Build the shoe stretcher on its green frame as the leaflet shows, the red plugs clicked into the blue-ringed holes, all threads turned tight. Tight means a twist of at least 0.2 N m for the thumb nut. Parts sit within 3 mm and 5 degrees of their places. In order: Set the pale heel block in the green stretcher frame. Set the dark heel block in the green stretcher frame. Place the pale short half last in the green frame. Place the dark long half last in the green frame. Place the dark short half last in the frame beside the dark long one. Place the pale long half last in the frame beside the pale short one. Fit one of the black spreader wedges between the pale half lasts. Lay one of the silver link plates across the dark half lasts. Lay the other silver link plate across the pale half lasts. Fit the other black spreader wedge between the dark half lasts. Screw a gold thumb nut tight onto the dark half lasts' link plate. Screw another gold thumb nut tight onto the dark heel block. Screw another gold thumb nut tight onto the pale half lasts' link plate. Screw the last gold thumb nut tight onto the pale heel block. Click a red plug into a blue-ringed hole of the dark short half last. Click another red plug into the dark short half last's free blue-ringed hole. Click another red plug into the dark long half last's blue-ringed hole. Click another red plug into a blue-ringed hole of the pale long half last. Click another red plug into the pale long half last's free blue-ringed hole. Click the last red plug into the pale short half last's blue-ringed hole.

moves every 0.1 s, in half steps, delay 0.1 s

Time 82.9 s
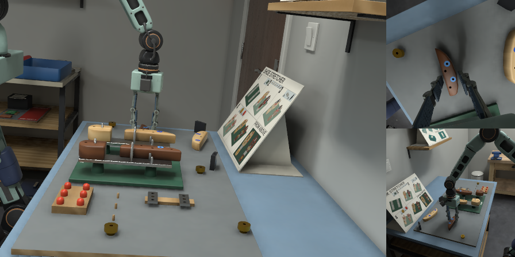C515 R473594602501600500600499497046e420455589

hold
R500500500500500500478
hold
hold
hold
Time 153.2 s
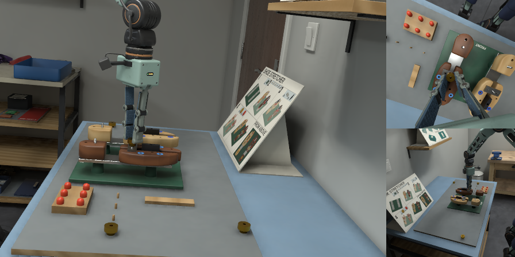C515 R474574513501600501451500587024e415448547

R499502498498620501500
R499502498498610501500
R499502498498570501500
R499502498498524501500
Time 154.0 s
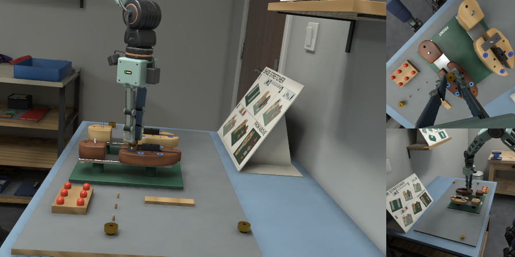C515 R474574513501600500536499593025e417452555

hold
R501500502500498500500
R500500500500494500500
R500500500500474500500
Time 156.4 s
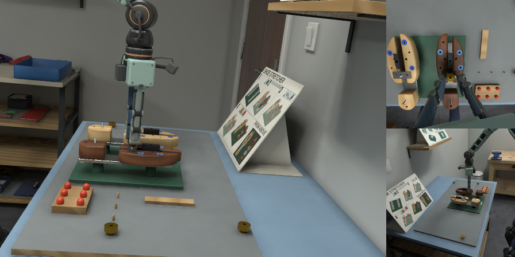C515 R474574512501600500553499415032e411442514

R501500502500380500500
R501500502500382500500
R500500500500382500500
R500500500500382500500
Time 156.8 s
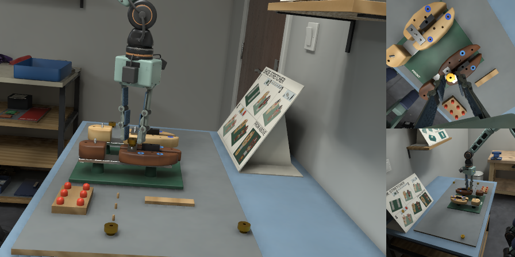C515 R474574513501600499599499488032e410444506

R498500501501382502500
R500500500501382502500
R500500500502382499500
R500500500502380499500
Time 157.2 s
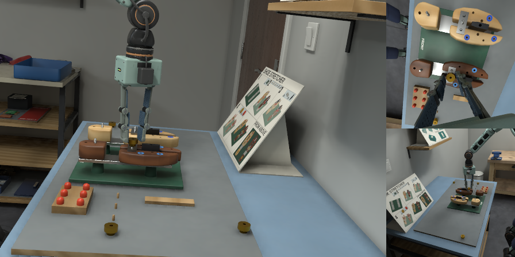C515 R474574513500600499572500570032e409446497

R500500500500386500500
R502500499500410500500
R500500500500438500500
R500500500500464500500
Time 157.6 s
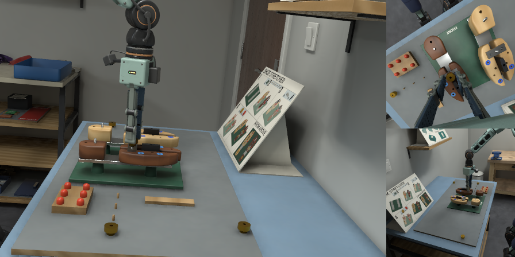C515 R474574512501600499504501600032e409449490

R500500500501482502481
hold
hold
hold
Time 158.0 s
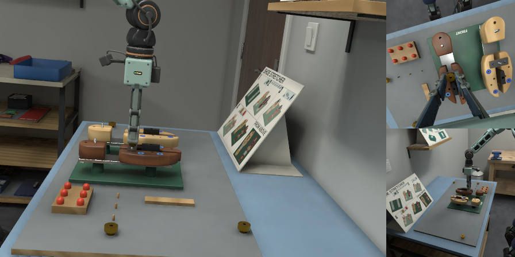C515 R474574512500600500491500600025e409450489

hold
hold
R498502501500508500500
R498502501500550500500
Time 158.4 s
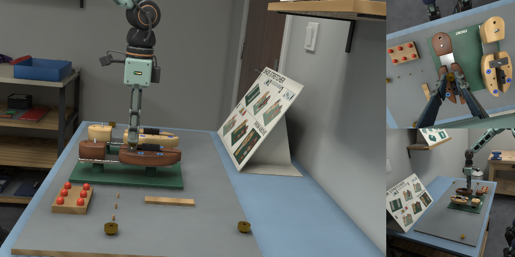C515 R474574512500600500492500600024e409450490

R498502501500594500500
R498502501500616500500
R498502501498620501500
R498502501498620501500
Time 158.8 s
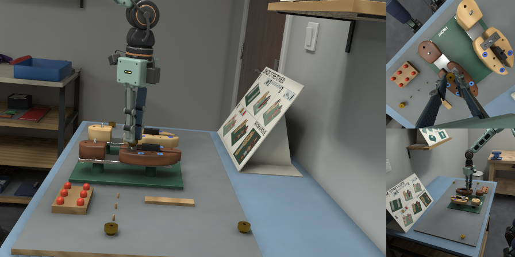C515 R474574512501600500558499581024e409446497

R498502501498618501500
R498502501498618501500
R498502501498618501500
R500502500498618501500
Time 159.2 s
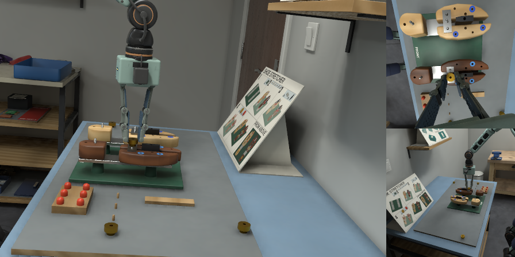C515 R474574512501600500600499506024e410443506

R500502500500620500500
R500502500500618500500
R500502500498620501500
R500502500498620501500
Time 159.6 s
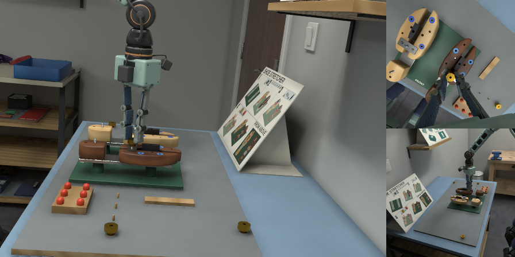C515 R474574513501600500567499426024e411442515

R500502500500618500500
R499502498500618500500
R499502498500618500500
R499502498500618500500
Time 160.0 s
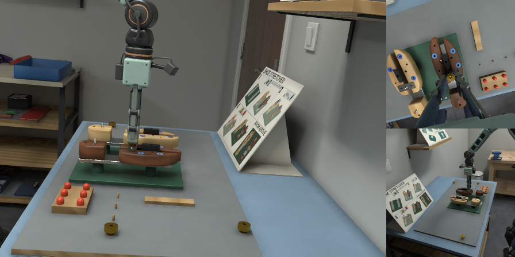C515 R474574513501600500484500401024e412442523

R499502498498620501500
R499502498498620501500
R499502498500618500500
R499502498498618501500
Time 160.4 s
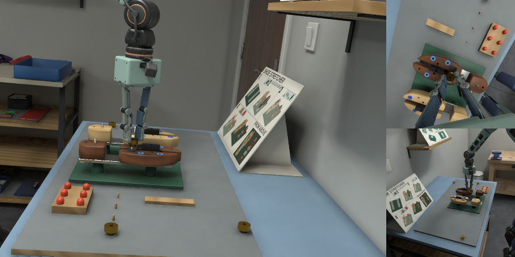C515 R474574513501600500413501452024e413443532

R499502498498618501500
R499500498498618501500
R499500498498618501500
R498500496498620501500
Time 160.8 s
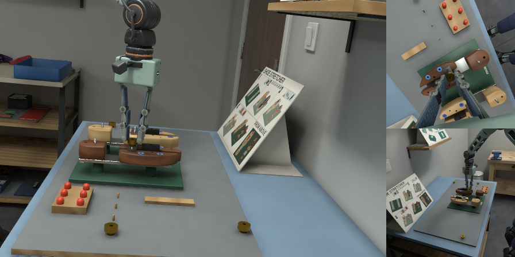C515 R474574513501600501407500538024e414445540

R498500496498618501500
R498500496498620501500
R499500498498620501500
R499500498498618501500
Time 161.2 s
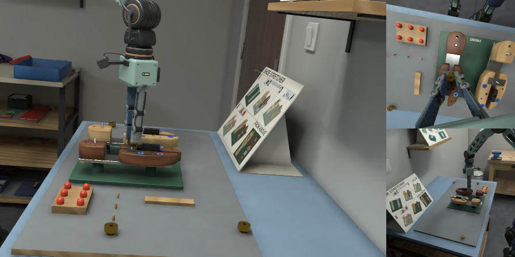C515 R474574513501600501472500596024e416449549

R499500498498610501500
R499500498498568501500
R499500498498524501500
hold
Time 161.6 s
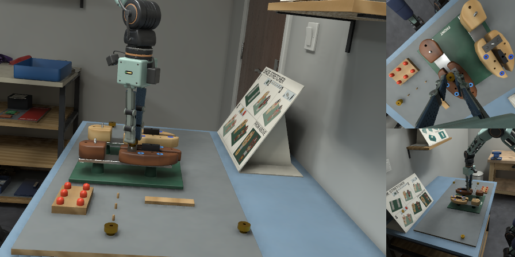C515 R474574513501600500535499594024e417452555

hold
R499500498498500501510
R499500498498500501508
hold
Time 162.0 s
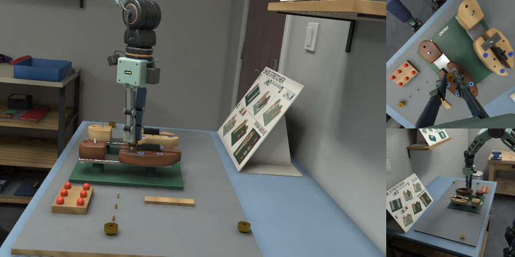C515 R474574513501600500536500593029e417452555

hold
R500500500500494500500
R500500500500474500500
R500500500500448500500
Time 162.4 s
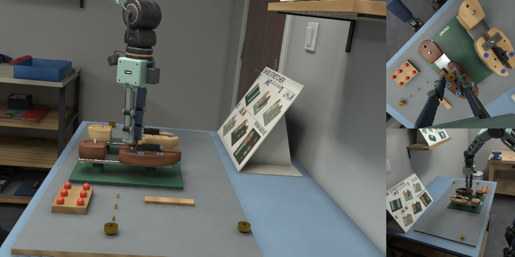C515 R474574512501600500532500595032e416452554

R500500500500416500500
R500500500501394502500
R500500500501384502500
R500500500500380500500
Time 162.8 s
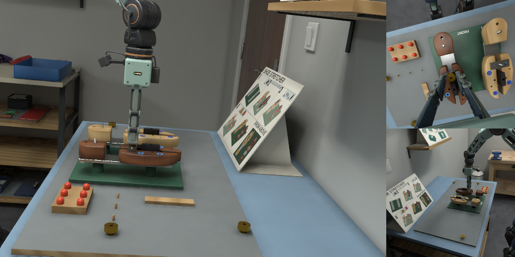C515 R474574513500600500467500594032e416448547

R500500500500382500500
R500500500501382502500
R500500500501380502500
R500500500502382499500
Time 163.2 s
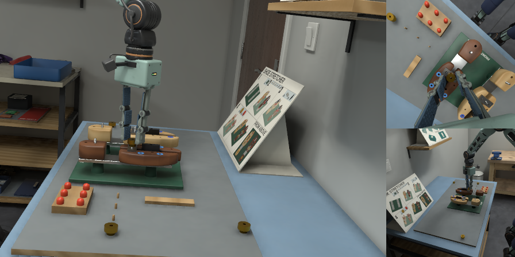C515 R474574513500600499405500532032e414445538

R498500501502382499500
R500500500501382502500
R500500500501382502500
R500500500501380502500
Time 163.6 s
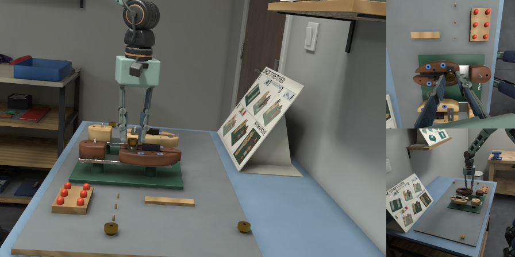C515 R474574513500600500415500447032e413443529

R500500500500380500500
R500500500502382499500
R498500501503382501500
R500500500501382502500
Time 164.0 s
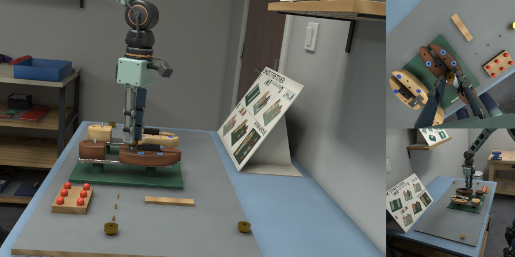C515 R474574513501600500489500401032e412442520

R501500502500382500500
R500500500500382500500
R499500498500382500500
R500500500501382502500
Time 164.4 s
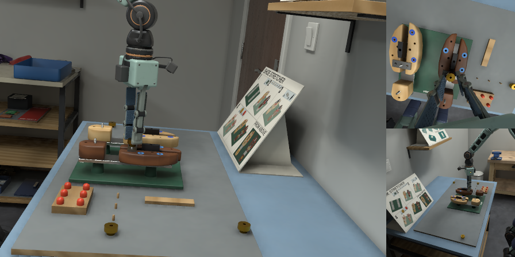C515 R474574512501600499571499429032e411442512

R501500502501382502500
R500500500502382499500
R498500501502384499500
R500500500500382500500
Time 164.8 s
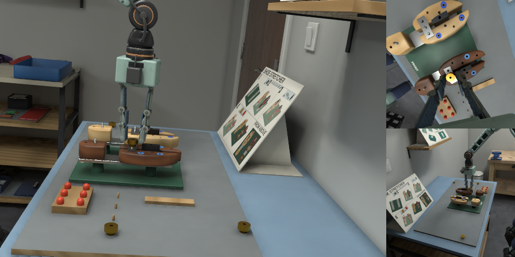C515 R474574512501600500599499510032e410444504

R500500500500380500500
R500502500501382502500
R500500500501382502500
R503500501502386499500
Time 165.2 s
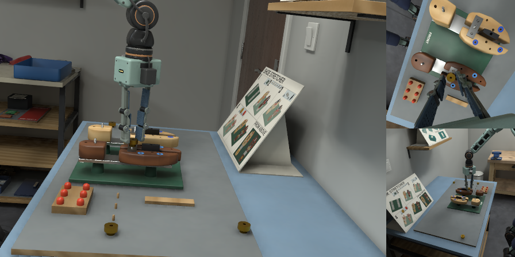C515 R474574512500600499554500584032e409447495

R500500500502408499500
R498500501500438500500
R500500500500464500500
R500500500500482500481
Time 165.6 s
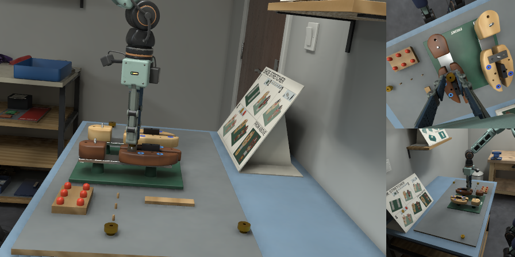C515 R474574513501600499497501600032e409450490

hold
R500502500500498500500
hold
hold
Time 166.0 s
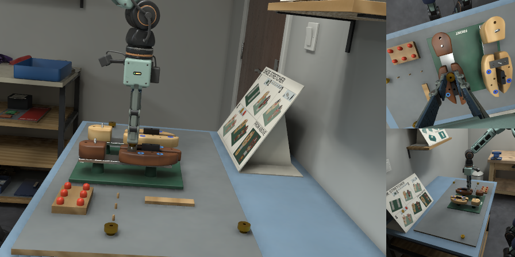C515 R474574512501600500491500600024e409450489

hold
R500502500500510500500
R500502500500550500500
R500502500500594500500
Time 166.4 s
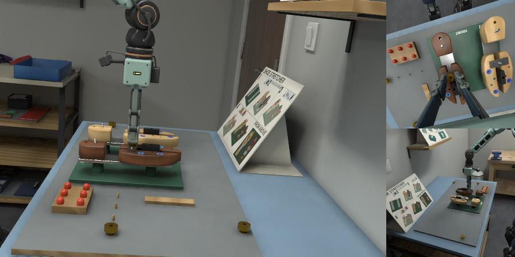C515 R474574512501600500498500600024e409449491

R500502500500616500500
R500502500500620500500
R500502500500620500500
R500502500500620500500
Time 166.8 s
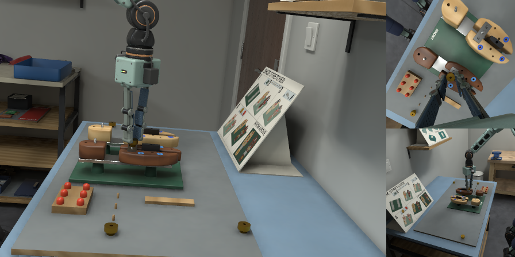C515 R474574513501600500574500567024e410445500

R500502500498618501500
R500502500498620501500
R500502500498620501500
R500502500498618501500
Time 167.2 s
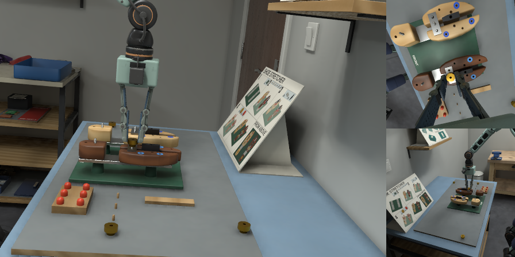C515 R474574513501600500599499483024e411443508

R499502498498620501500
R499502498498618501500
R499502498498618501500
R499502498498620501500
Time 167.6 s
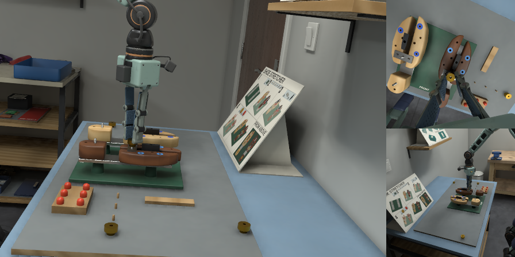C515 R474574513501600500549500413024e412442517

R499502498498620501500
R499502498498618501500
R499502498498618501500
R499502498498620501500
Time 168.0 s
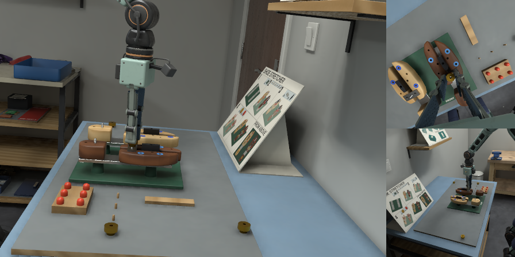C515 R474574513501600500462501407024e413442525

R499502498498620501500
R499502498498618501500
R499502498498618501500
R499502498498620501500
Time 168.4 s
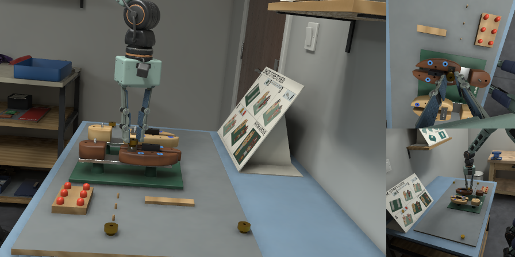C515 R474574513501600501404501472024e414444533

R499502498498618501500
R499502498498618501500
R499500498498618501500
R499500498498620501500
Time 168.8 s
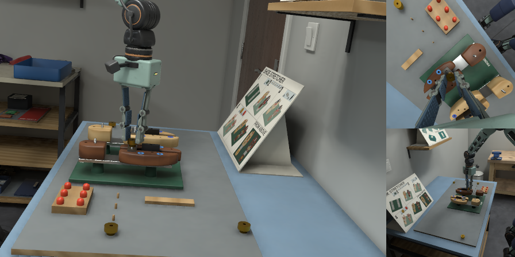C515 R474574513501600501418501557024e415446542

R499500498498620501500
R501500497498620501500
R501500497498620501500
R501500497498610501500
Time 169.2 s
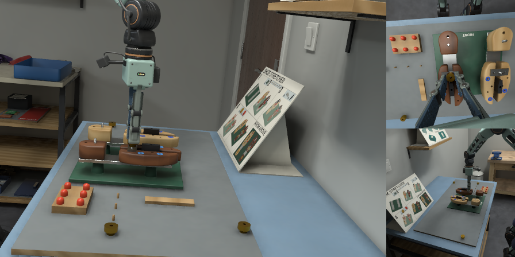C515 R474574513501600500494500600024e416450552

R501500497498568501500
R501500497498524501500
hold
hold
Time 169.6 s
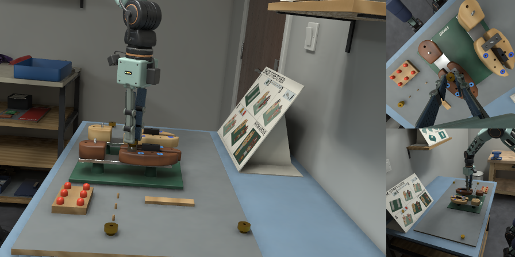C515 R474574513500600500536500593024e417453555

R501500497498500501510
R501500497498500501508
R499500498500498500500
hold
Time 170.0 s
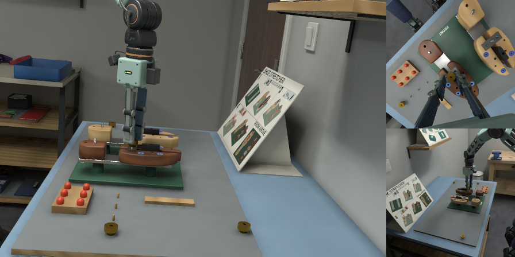C515 R474574512500600500536500593032e417453555

R498500501500494500500
R501500502500474500500
R501502502500448500500
R499500498500418500500
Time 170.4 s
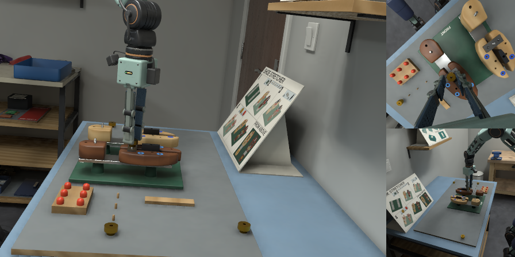C515 R474574513501600500523500597032e417451553

R498500501500394500500
R500500500500382500500
R500500500500382500500
R502500499500382500500
